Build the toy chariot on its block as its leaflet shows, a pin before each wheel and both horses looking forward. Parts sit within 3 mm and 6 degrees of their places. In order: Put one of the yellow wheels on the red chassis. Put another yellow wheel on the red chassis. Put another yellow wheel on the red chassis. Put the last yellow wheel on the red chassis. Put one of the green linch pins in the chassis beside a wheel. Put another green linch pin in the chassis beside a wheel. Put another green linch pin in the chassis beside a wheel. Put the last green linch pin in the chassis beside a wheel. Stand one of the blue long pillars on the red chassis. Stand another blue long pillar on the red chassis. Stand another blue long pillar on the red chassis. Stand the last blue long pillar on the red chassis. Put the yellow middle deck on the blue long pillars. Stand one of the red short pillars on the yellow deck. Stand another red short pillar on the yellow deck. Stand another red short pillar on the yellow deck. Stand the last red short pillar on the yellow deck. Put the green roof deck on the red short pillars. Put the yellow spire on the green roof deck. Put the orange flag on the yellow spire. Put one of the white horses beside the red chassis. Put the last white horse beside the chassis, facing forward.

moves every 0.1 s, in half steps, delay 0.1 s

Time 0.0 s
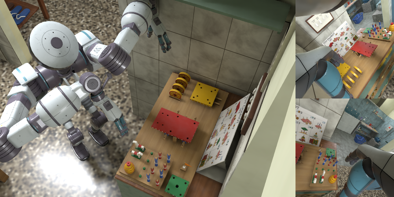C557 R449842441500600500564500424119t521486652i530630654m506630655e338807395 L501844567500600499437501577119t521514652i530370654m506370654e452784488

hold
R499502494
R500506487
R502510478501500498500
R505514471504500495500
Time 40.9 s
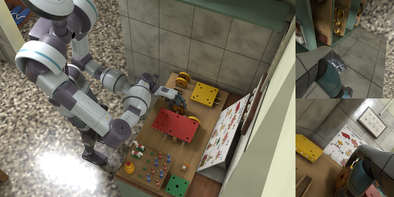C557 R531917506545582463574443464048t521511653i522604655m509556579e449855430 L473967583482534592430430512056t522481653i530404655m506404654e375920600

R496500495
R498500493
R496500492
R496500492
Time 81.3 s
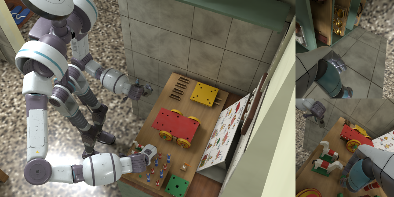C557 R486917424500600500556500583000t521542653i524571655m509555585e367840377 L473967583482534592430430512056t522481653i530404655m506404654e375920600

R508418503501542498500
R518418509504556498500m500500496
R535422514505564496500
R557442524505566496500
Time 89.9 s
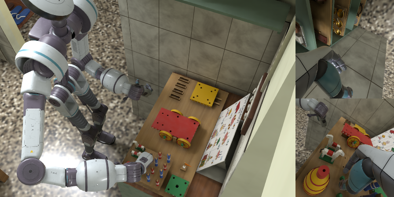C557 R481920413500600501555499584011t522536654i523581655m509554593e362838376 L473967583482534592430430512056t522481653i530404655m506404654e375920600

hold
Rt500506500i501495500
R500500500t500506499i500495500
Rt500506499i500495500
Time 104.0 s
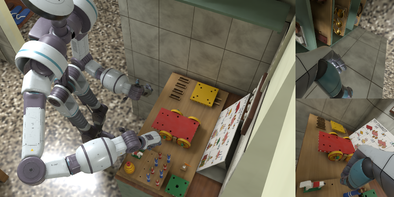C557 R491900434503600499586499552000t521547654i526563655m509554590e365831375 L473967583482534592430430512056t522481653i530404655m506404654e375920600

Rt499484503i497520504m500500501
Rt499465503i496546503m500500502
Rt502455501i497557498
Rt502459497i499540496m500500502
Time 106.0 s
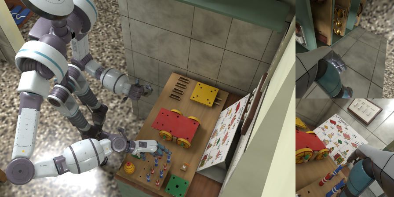C557 R499898419542590486590457499085t522486652i522630653m509554593e349840378 L473967583482534592430430512056t522481653i530404655m506404654e375920600

R518500461498546460500
R516502467498542463500
R514504473498536470500
R512508481496522482500e506554528
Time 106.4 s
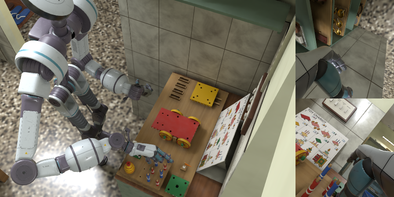C557 R502897411556578472574438475085t522486652i522630653m509554593e347857385 L473967583482534592430430512056t522481653i530404655m506404654e375920600

R510510487e509524512
hold
hold
hold
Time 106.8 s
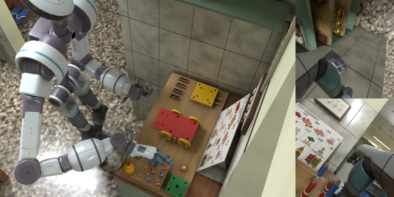C557 R504899409557576469571435473085t522486652i522630653m509554593e348860387 L473967583482534592430430512056t522481653i530404655m506404654e375920600

R500500500
hold
R501502498
hold
hold
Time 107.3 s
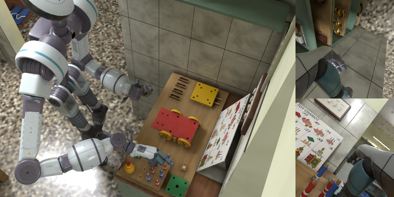C557 R504899409557576469571435473085t522486652i522630653m509554593e348860387 L473967583482534592430430512056t522481653i530404655m506404654e375920600

hold
R501504498
R504508498
R504510498
R506510499
R507510498
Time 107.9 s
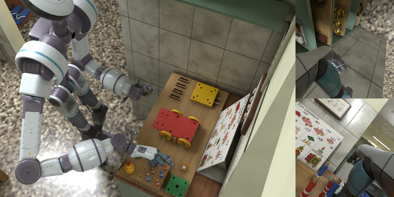C557 R504900409557576469571435473085t522486652i522630653m509554593e348861387 L473967583482534592430430512056t522481653i530404655m506404654e375920600

R507510498
R507510498
R505512496
R505510496
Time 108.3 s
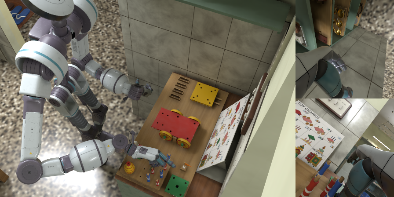C557 R506902408557576469571435473085t522486652i522630653m509554593e349863388 L473967583482534592430430512056t522481653i530404655m506404654e375920600

R504510498
R506510499
R506512499
R507510498
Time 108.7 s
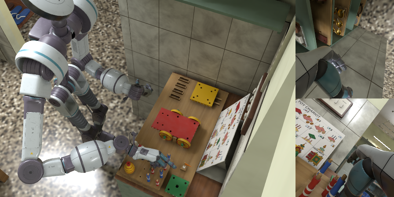C557 R507905408557576469571435473085t522486652i522630653m509554593e350865389 L473967583482534592430430512056t522481653i530404655m506404654e375920600

R504512498
R504512498
R501512498
R500512500
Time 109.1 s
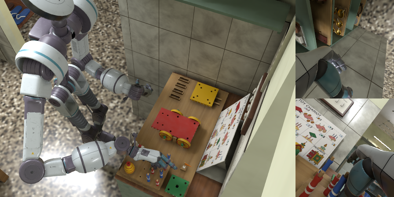C557 R508907408558576469571435473085t522486652i522630653m509554593e350867390 L473967583482534592430430512056t522481653i530404655m506404654e375920600

R500512500
R497510500
R493508502
R491504505
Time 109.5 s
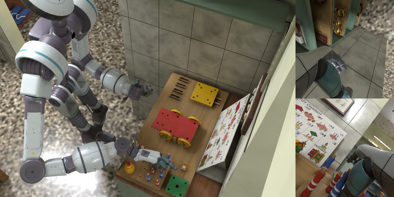C557 R508909408557576469571435473085t522486652i522630653m509554593e350868391 L473967583482534592430430512056t522481653i530404655m506404654e375920600

R491504505
R489502504t500497499
R489502504t500496499
R489502504
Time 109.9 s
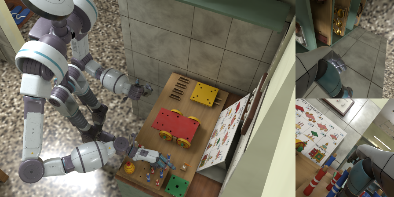C557 R506909409557576469571435473082t522489653i522630653m509554593e348867391 L473967583482534592430430512056t522481653i530404655m506404654e375920600

R488502506t500495498
R488502506e494492495
R488502506
R489502504
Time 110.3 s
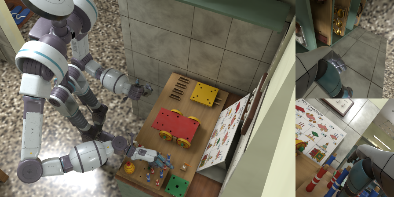C557 R503909410557576469571435473085t521487652i522630653m509554593e347866390 L473967583482534592430430512056t522481653i530404655m506404654e375920600

R489502504t500496499
R489502507
R504502498
R508502496
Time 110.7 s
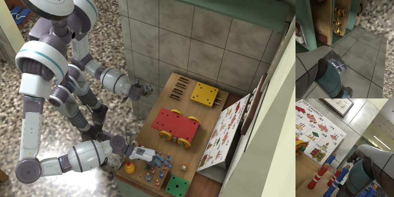C557 R501909411557576469571435473084t521487652i522630653m509554593e346865390 L473967583482534592430430512056t522481653i530404655m506404654e375920600

Rt501497499
hold
Rt501500500
hold
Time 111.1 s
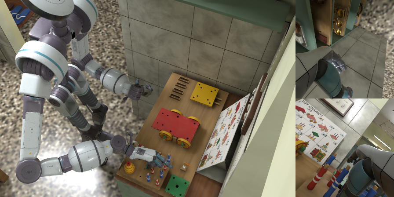C557 R502909410557576469571436473087t521484651i522630653m509554593e346865390 L473967583482534592430430512056t522481653i530404655m506404654e375920600

Rt501500500
R500502500t501501500
R496500502
R486500505
R479500507
R475500509t500501501
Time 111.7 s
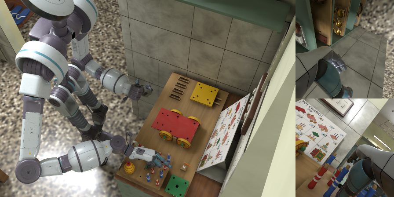C557 R501909411557576469571435473086t522485651i522630653m509554593e345865390 L473967583482534592430430512056t522481653i530404655m506404654e375920600

R477500507t499501501
R479500507
R488496506
R496484502
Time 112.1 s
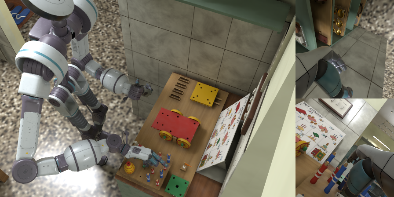C557 R496909412558576469571435473085t522487652i522630653m509554593e342864389 L473967583482534592430430512056t522481653i530404655m506404654e375920600

R503472500
R503462500e507476485
R502460501
R500464500
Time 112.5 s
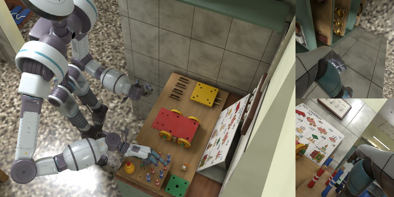C557 R496903412558575468571435473085t521486652i522630653m509554593e342859387 L473967583482534592430430512056t522481653i530404655m506404654e375920600

R492478501506502505500t500508501i499497501
R473492499517506511500t500512502i499493502
R451504498529510518500t500513501i500490502
R433512499543514526500t500511500i500490501
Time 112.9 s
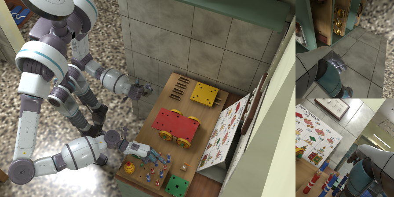C557 R494899412554579471572439468076t522493653i521627654m509554593e341856385 L473967583482534592430430512056t522481653i530404655m506404654e375920600

R426522498551518532500t500510500i500490500
R429534501553518533500t500510500i500490500
R448548502551518532500t500509498i500490500
R473556502545516530500t501510491i500490496
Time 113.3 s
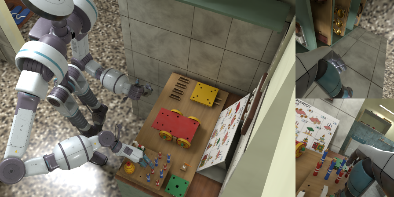C557 R477906414533594499577472442053t522509653i522611655m509554593e336839379 L473967583482534592430430512056t522481653i530404655m506404654e375920600

R493552502533512523500t502511484i501490491e517506498
R502536504517504511500t502510482i502491486e514510501
R503518502505500504500t501506488i502491484e506510502
R499510502t500506495i502491489
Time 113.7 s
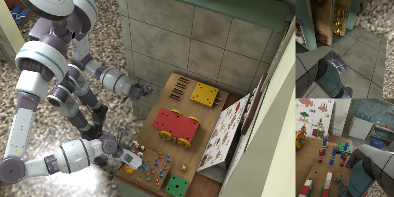C557 R475914415522596515575494434034t524522638i523598646m509554593e338840379 L473967583482534592430430512056t522481653i530404655m506404654e375920600

Rt500508499i502491495
Rt500510500i501490500
Rt500507500i500495500
Ri500495500
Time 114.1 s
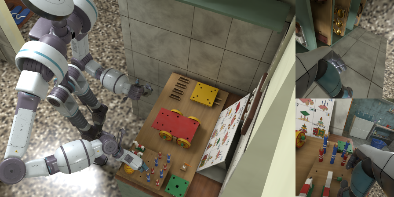C557 R475915415521596516575494434019t524531633i525586635m509554593e338841379 L473967583482534592430430512056t522481653i530404655m506404654e375920600

Rt500499500i500497500
Rt500499500
Rt500502500i500499500
R503500502498498503500t500501499i500498499m500500499
